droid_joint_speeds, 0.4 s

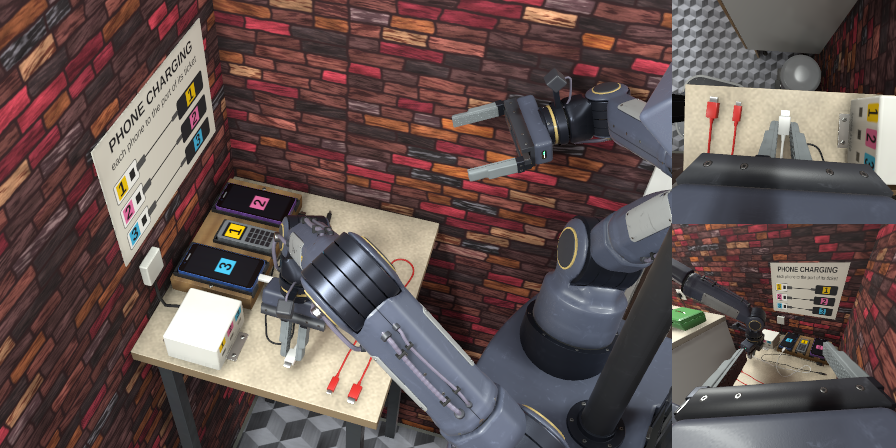R joints 59 -44 10 140 72 79 66, 307 -196 1182, 80 54 -25, 58 -82 7, 110. L joints -15 47 10 94 -45 68 151, 460 109 894, -5 32 -95, 99 16 0, 16. Torso joints 505. Camera 46 719 1997, 33 -60 -73, -88 -48 0

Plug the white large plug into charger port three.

[0.00, 0.00, 0.00, 0.00, 0.00, 0.00, 0.00, 0.00, 0.04, -0.10, 0.14, 0.13, -0.35, -0.20, -0.96, 1.00, 0.000]
